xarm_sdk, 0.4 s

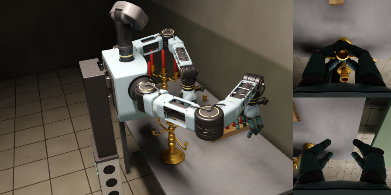R 464 -322 1060, 0 0 -100, 15 -99 0, 50, tips 19 -33 131, 19 33 131, -19 33 131, -19 -33 131. L 329 -25 1004, 0 0 -100, 8 -100 0, 0, tips 20 4 129, 19 -8 130, -19 -3 128, -19 5 129. Base. Camera -184 -1199 1828, 22 84 -50, 95 -29 -7
right.set_servo_cartesian([464.1, -322.2, 1059.9, -179.8, 0.2, 8.6])
right.set_gripper_position(382)
right.move_thumb(18.9, -33.5, 131.0)
right.move_index(18.6, 33.0, 130.9)
right.move_middle(-18.6, 33.2, 131.0)
right.move_ring(-18.6, -33.2, 131.1)
left.set_servo_cartesian([329.4, -25.2, 1004.2, -179.8, -0.1, 4.9])
left.set_gripper_position(0)
left.move_thumb(20.3, 3.9, 129.3)
left.move_index(18.6, -7.9, 129.9)
left.move_middle(-18.6, -2.7, 128.4)
left.move_ring(-18.6, 4.7, 128.8)
base.move(0.0, 0.0, 0.0)

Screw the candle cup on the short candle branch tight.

right.set_servo_cartesian([463.9, -322.5, 1059.8, -179.8, 0.2, 8.6])
right.set_gripper_position(384)
right.move_thumb(18.9, -33.3, 131.0)
right.move_index(18.6, 33.8, 131.0)
right.move_middle(-18.6, 32.9, 131.0)
right.move_ring(-18.6, -33.3, 131.1)
left.set_servo_cartesian([330.5, -26.1, 1005.7, -179.9, -0.1, 14.8])
left.set_gripper_position(45)
left.move_thumb(19.3, 14.1, 130.3)
left.move_index(18.6, -13.4, 129.9)
left.move_middle(-18.6, -12.9, 130.0)
left.move_ring(-18.6, 13.3, 129.9)
